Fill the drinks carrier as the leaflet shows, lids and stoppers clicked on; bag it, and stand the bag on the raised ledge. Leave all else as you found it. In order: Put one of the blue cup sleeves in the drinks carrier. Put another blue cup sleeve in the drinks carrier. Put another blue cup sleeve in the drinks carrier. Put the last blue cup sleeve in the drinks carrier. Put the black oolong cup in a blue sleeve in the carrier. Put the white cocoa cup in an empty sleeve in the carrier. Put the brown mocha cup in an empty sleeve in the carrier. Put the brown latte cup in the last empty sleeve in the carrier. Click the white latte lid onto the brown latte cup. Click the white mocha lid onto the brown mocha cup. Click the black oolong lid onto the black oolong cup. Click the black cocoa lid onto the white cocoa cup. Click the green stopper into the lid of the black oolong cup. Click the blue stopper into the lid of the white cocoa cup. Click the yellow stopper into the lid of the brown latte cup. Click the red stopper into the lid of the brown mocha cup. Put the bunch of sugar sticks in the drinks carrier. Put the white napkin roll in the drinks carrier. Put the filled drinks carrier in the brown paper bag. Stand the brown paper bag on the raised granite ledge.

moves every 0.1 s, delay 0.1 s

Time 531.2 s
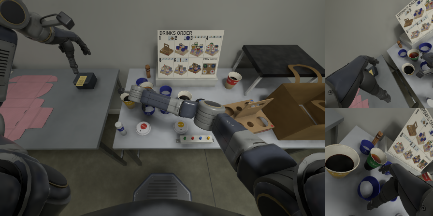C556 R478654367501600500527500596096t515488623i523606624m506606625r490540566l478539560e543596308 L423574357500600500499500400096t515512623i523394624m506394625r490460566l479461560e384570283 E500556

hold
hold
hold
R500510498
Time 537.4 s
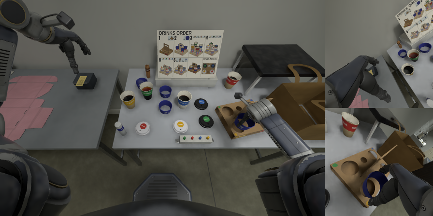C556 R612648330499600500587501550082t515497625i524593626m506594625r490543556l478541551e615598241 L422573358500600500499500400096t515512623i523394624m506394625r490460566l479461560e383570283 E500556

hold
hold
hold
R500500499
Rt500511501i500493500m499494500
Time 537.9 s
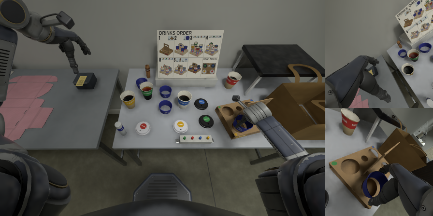C556 R612651330500600500587500550082t515497625i524593626m506594625r490543556l478541551e613600241 L422573358500600500499500400096t515512623i523394624m506394625r490460566l479461560e384570283 E500556

R500503499
R499508499
R500511499501500500500
R500512499
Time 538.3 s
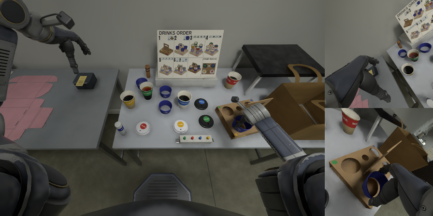C556 R612653330500600500587500550081t515497625i524593625m506594625r490543556l478541551e613601240 L422573358500600500499500400096t515512623i523394624m506394625r490460566l479461560e384570283 E500556

R500510499501500500500
hold
hold
Rt500509501i500495501m500496500
Rt500503500i500498500m500499500
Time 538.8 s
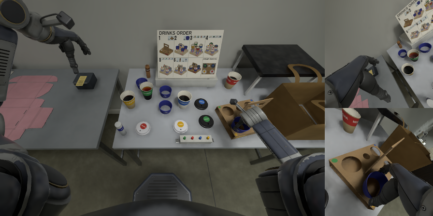C556 R612657330500600501587499550082t515497624i524593625m506594625r490543556l478541551e612602240 L422573358500600500499500400096t515512623i523394624m506394625r490460566l479461560e384570283 E500556

Rt500499500i500501500m500501500
Rt500498500i500502500m500502500
Rt500497500i500503500m500503500
Rt500497500i500504500m500504500
Rt500494499i500511499m500510500r500498504l500500503
Ri500509499r500499503l500499503
Rr500498506l501498506
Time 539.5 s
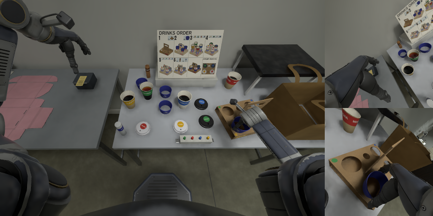C556 R612657330500600501587499550096t515490624i524601625m506600626r490543557l478541552e612602240 L422573358500600500499500400096t515512623i523394624m506394625r490460566l479461560e384570283 E500556

Rr500499504
R500497499r500500504l500500503
R500486499r500500502l500500502
R500474499r500500502e507490504
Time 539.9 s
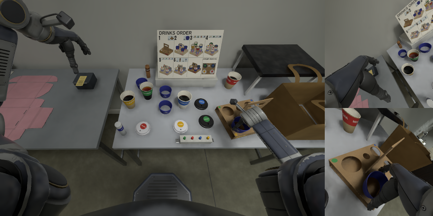C556 R612656330500600501587499550096t515487623i524606624m506606625r490541563l479539557e612602239 L422573358500600500499500400096t515512623i523394624m506394625r490460566l479461560e384570283 E500556

R500464499e510486506
R500457499r500499502l500500501e511485507
R500451499e511483509
R499448499e511481512
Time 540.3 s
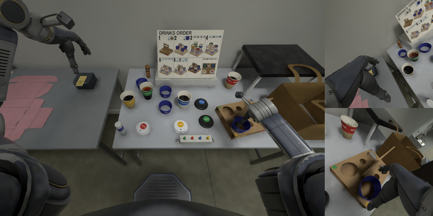C556 R612641330500600502587499550096t515487623i524606624m506606625r490541565l478539559e615597241 L422573358500600500499500400096t515512623i523394624m506394625r490460566l479461560e383570283 E500556

R498447499e511479515
R495448499e511478517
R485452501500498500500e509478523
R473458502500495500500e506481528
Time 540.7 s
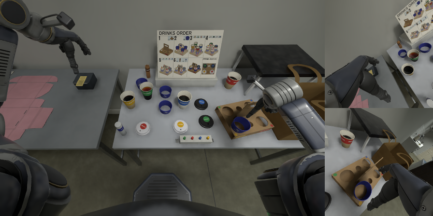C556 R611618330500600502587499550096t515487623i524606624m506606625r490540566l478539560e620588246 L422574358500600500499500400096t515512623i523394624m506394625r490460566l479461560e383570283 E500556

R461470503500493500500e505479530
R453482503500493500500e505467533
R449491504499492500500e503459537
R447497504499491500500e499458539
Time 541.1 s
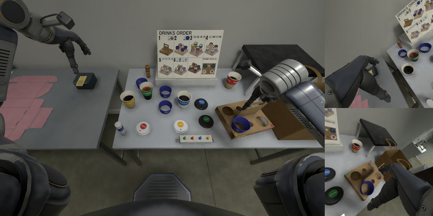C556 R595604332500600502582499557096t515487623i524606624m506606625r490540566l478539560e623577259 L422574358500600500499500400096t515512623i523394624m506394625r490460566l479461560e383570283 E500556

R447500504500491500500e491460542
R448500503500492500500e486461543
R447500503500492501500e479460544
R447500505500491501500e472458543
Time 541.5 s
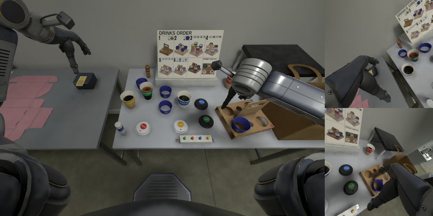C556 R571604334501600501573498568096t515487623i524606624m506606625r490540566l478539560e620558278 L422574358500600500499500400096t515512623i523394624m506394625r490460566l479461560e383570283 E500556

R450500512499491500500e467469542
R453501519499491500500e466490539
R458512522500491501500e468505533
R464524523500491501500e472513527
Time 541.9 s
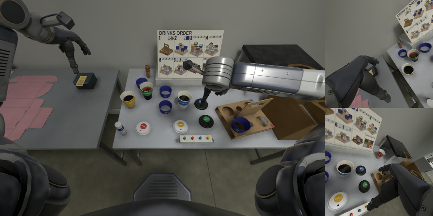C556 R549604340501600501564499577096t515487623i524606624m506606625r490540566l478539560e606546297 L422574358500600500499500400096t515512623i523394624m506394625r490460566l479461560e384570283 E500556

R468532522500491501500e473518523
R471537521501491500500e477524519
R472538520501491500500e477531516 Le501501501
R471538519500491500500e476528514
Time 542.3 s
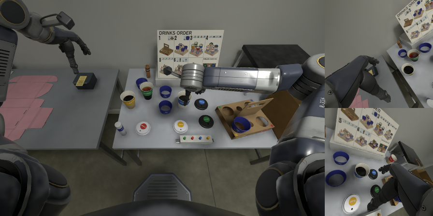C556 R533618350500600500553500585096t515487623i524606624m506606625r490540566l478539560e594553307 L422574358500600500499500400096t515512623i523394624m506394625r490460566l479461560e384570283 E500556

R471539520501491501500e475524512
R472539520501491501500e474524510
R472539520501491500500e472523509
R472539520501491500500e470521508
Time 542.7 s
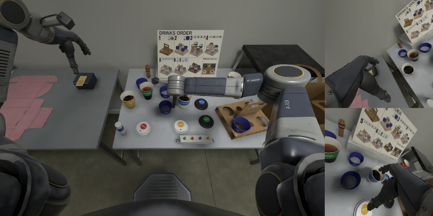C556 R520635359500600500540500591096t515487623i524606624m506606625r490540566l478539560e583564313 L422574358500600500499500400096t515512623i523394624m506394625r490460566l479461560e384570283 E500556

R472538520501492500500e468522506
R474535519500492501500e471521503
R485522511
R497507503501498500500
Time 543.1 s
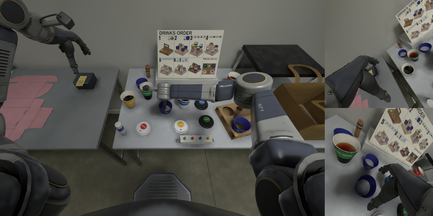C556 R507652369500600499528500596096t515487623i524606624m506606625r490540566l478539560e569573316 L422574357500600500499500400096t515512623i523394624m506394625r490460566l479461560e384570283 E500556

hold
hold
hold
hold
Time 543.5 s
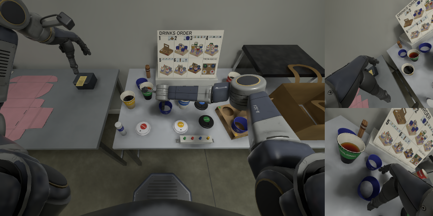C556 R506654370501600500527500596096t515487623i524606624m506606625r490540566l478539560e568575316 L422574357500600500499500400096t515512623i523394624m506394625r490460566l479461560e384570283 E500556

R502511499
R502522498500500501500
R501524497
R501521498e493510498
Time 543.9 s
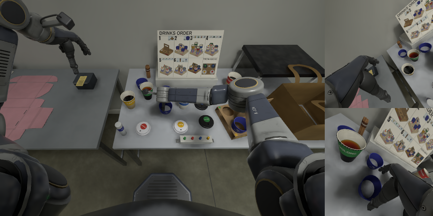C556 R506659369500600500527500596096t515487623i524606624m506606625r490540566l478539560e567578315 L422574358500600500499500400096t515512623i523394624m506394625r490460566l479461560e384570283 E500556

R501519499e493508499
R501517499e494509498
R501509499
R501502499
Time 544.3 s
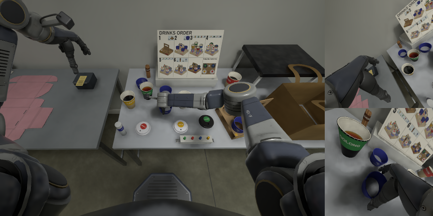C556 R506668369500600500527500596096t515487623i524606624m506606625r490540566l478539560e565582315 L422574357500600500499500400096t515512623i523394624m506394625r490460566l479461560e384570283 E500556

hold
hold
Rt500504501i500492501m501496500
Rt500505501m501495500
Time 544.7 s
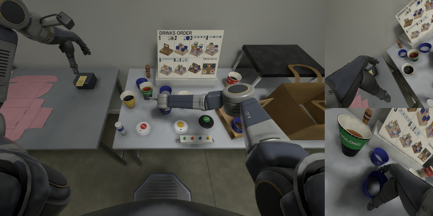C556 R506669369500600500527500596096t515488623i524606624m506606625r490540566l478539560e565582314 L422574357500600500499500400096t515512623i523394624m506394625r490460566l479461560e384570283 E500556

Ri500493501m500495500
Rt500507501i500494500m500495500
Rt500507500m500495500
Rt500501500i500501500m500495500
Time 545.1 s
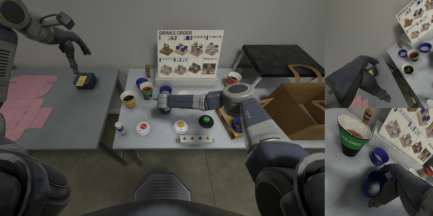C556 R506669369500600500527500596087t514495624i524595625m506599625r490540566l478539560e565582314 L422574357500600500499500400096t515512623i523394624m506394625r490460566l479461560e384570283 E500556

Rm500495500
Rm500495500
Rt500505501i500498500m500499500
Rt500511502i499496501m500499500r500500499l501500499
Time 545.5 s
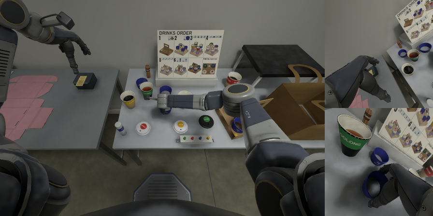C556 R506669369500600500527500596087t515494624i524597625m506594625r490540566l478539560e565582314 L422574357500600500499500400096t515512623i523394624m506394625r490460566l479461560e384570283 E500556

Rt500516502i499494501m500496500r500500497l501500497
Rt501515501i499493501m500493500
Rt501513501i500492501r500500497l501500497
Rt500511501m500492500r500500497
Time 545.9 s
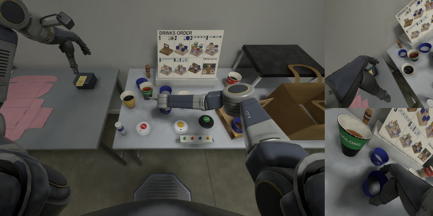C556 R506669369500600500527500596081t515499625i524596626m506595625r490540563l479539557e565582314 L422574357500600500499500400096t515512623i523394624m506394625r490460566l479461560e384570283 E500556

R501497499r500500497l500500498
R501486499r500500497l500500498
R501473499
R501463499r500501497l500501498e508481505
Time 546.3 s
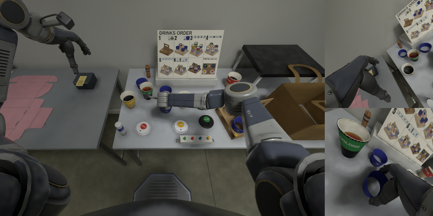C556 R506665369500600500527500596081t515499625i524595626m506594626r490540560l479539554e566581315 L422574357500600500499500400096t515512623i523394624m506394625r490460566l479461560e384570283 E500556

R501457499e509476505
R501452499e510474504
R501449499r499501499l500501499e510473503
R501447499e506474503
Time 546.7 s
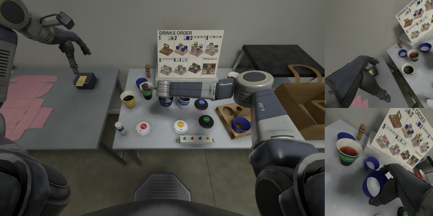C556 R506645369500600500527500596081t515499625i524595626m506594626r490541557l479541552e570571316 L422574357500600500499500400096t515512623i523394624m506394625r490460566l479461560e384570283 E500556

R502446499e508474501
R506447498500501500500r500501499l500501499e508472500
R512450496e513474498
R524457494500502500500e521479493
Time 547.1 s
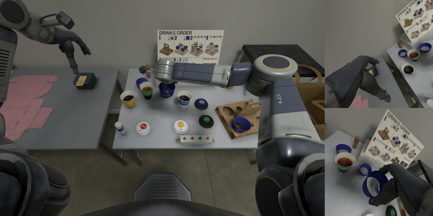C556 R508621369500600501527499596081t515499625i524595626m506594626r490542556l478542551e574559317 L422574357500600500499500400096t515512623i523394624m506394625r490460566l479461560e384570283 E500556

R536466492499503500500e530481488
R546479490499503500500e536487483
R551490489500504500500e541494478
R553496488500504500500e540498475
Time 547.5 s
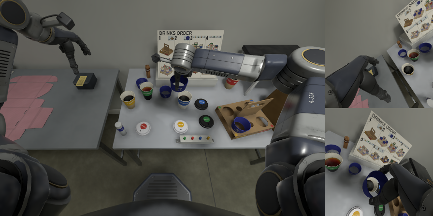C556 R525609365500600500532500595081t515499625i524595626m506594626r490542556l478542551e588550311 L422574357500600500499500400096t515512623i523394624m506394625r490460566l479461560e384570283 E500556

R552499488500504500500e539499472
R552500488500504500500e535499470
R552500488499504500500e535500466
R552500488499504500500e532500464
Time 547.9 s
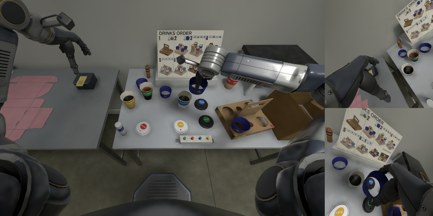C556 R548608360500600500537500593081t515499625i524595626m506594626r490542556l478542551e605549298 L422574358500600500499500400096t515512623i523394624m506394625r490460566l479461560e384570283 E500556

R552500488500504500500e527497463
R552500488500504500500e525498461
R552500488500504500500e522500460
R552499488500504500500e519501460
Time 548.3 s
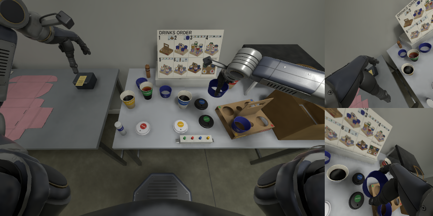C556 R571608355499600500543500590081t515499625i524595626m506594626r490542556l478542551e618548281 L422573358500600500499500400096t515512623i523394624m506394625r490460566l479461560e384570283 E500556

R552500488500504500500e514502463
R552500489500505500500e511501465
R552500488500505499500e509501465
R551499488500504499500e507503467
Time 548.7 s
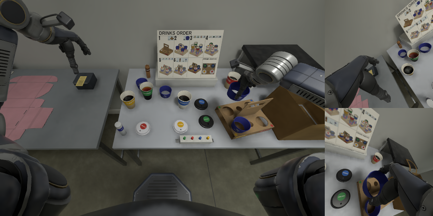C556 R594609350499600500549500587081t515499625i524595626m506594626r490542556l478542551e625549263 L422574358500600500499500400096t515512623i523394624m506394625r490460566l479461560e384570283 E500556

R551499488500504500500e505501468
R552500488500504500500e503502472
R552500488500504500500e502504475
R551499489501504500500e500503481
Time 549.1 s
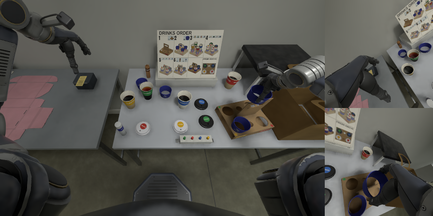C556 R617609345499600500554500584081t515499625i524595626m506594626r490542556l478542551e627550248 L422574358500600500499500400096t515512623i523394624m506394625r490460566l479461560e384571283 E500556

R551500489500504500500e500503483
R550504488500504499500e500506487
R548510489501504499500e500508490
R540525490500503500500
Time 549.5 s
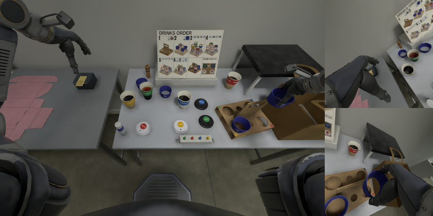C556 R640610340500600500559500581081t515499625i524595626m506594626r490542556l478542551e627552240 L422574358500600500499500400096t515512623i523394624m506394625r490460566l479461560e384570283 E500556

R530537493500503500500
R516547496
R505550498e498528504
R500551499e497526505
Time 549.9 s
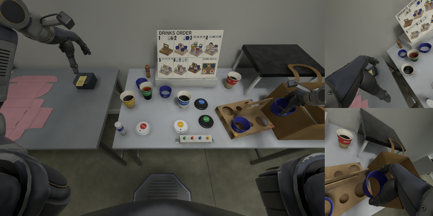C556 R651628338499600500562501579081t515499625i524595626m506594626r490542556l478542551e627562239 L422573358500600500499500400096t515512623i523394624m506394625r490460566l479461560e383570283 E500556

R499549499e497524509
R498543499
R499533499
R499519499
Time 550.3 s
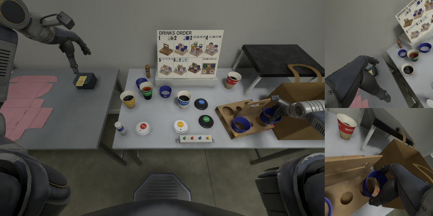C556 R651649338499600500562501579081t515499625i524595626m506594626r490542556l478542551e626573242 L422574358500600500499500400096t515512623i523394624m506394625r490460566l479461560e383570283 E500556

hold
hold
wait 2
Rt499511501r500501500
hold
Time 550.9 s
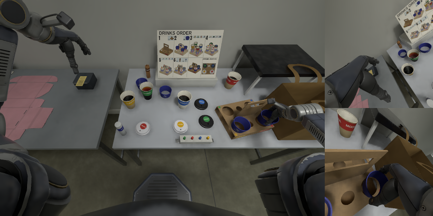C556 R651652338500600500562500579081t515499625i524595626m506594626r490542556l478542551e625576243 L422574358500600500499500400096t515512623i523394624m506394625r490460566l479461560e384570283 E500556

hold
R499504499501500500500
R498509500
R499511500502499500500
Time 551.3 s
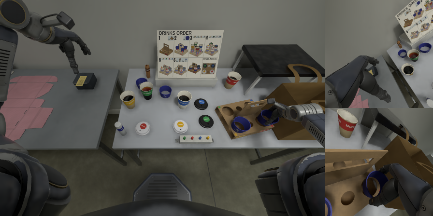C556 R651653338500600501562500579081t514499625i524595626m506594626r490543556l478542551e625576242 L422574358500600500499500400096t515512623i523394624m506394625r490460566l479461560e384570283 E500556

R500510501
R500506500
hold
R499500498
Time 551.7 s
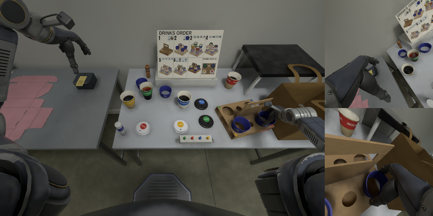C556 R651657339499600502561498579081t514499625i524595626m506594626r490543556l478542551e624579243 L422574358500600500499500400096t515512623i523394624m506394625r490460566l479461560e383570283 E500556

hold
Rt501508501i499495501m500495500 L497502499
Rt500503500i500498500m500498500 L485516500
Rt500499500i500501500m500501500 L471531501
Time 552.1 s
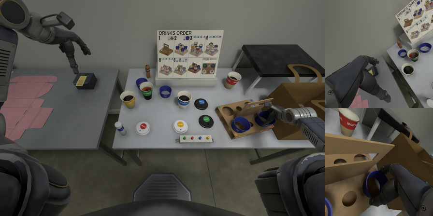C556 R651657339500600502561498579081t514499625i524595626m506594626r490543556l478542551e624580243 L422574358500600500499500400096t515512623i523394624m506394625r490460566l479461560e383571283 E500556

Rt500498500i500502500m500502500 L465537502e496525476
Rt500497500i500503500m500503500 L464537502
Rt500497500i500503500m500504500 L465537502
Rt501492499i499504500m500509500r500499502l501498502 L466537502
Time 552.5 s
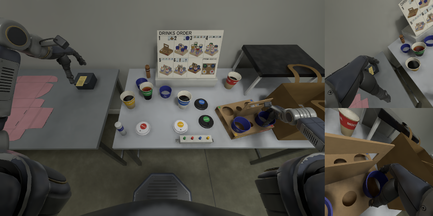C556 R651657339500600502561498579087t514495624i524598625m506597625r490543556l478542551e624580243 L408589359500600500499500400096t515512623i523394624m506394625r490460566l479461560e382581274 E500556

R500499500i499506499m500508500r500498506l500499503 L466537502
R500497500t501496499r500499504l501498505 L466537502e503516486
R500486499i500502499l500499503e503491499 L465537502e503513488
R500474499r500500502l501498503e505484496 L465536502e504512491
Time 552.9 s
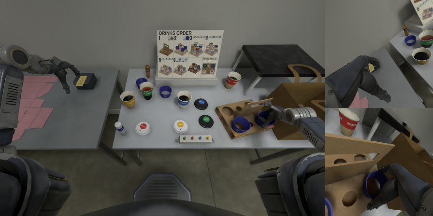C556 R651657339500600502561498579096t514488623i523605624m506606626r490541561l478540554e624580243 L393606361500600499499499400096t515512623i523394624m506394625r490460566l479461560e383590266 E500556

R500465499l501499503e505481495 L465537502e505511494
R499460499r500500502e505478495 L466537502e505509498
R500455499r500500502l500500502e505475495 L466536502e505507501
R499451499r500500502e504473495 L466537503e504505504
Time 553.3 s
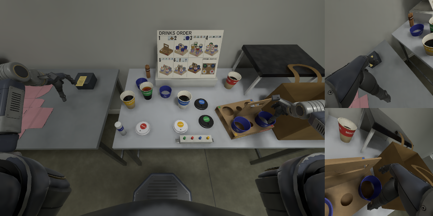C556 R651643339500600503561498579096t515488623i523605624m506606626r490541563l479539558e626571241 L377623362500600499499499400096t515512623i523394624m506394625r490460566l479461560e385595264 E500556

R493451500500499500500r500500502e503472496 L465537503501501501500
R485454501500498500500e502474498 L468534502
R472464503500496500500r500499501 L481520500
R460476505500493500500 L494505500
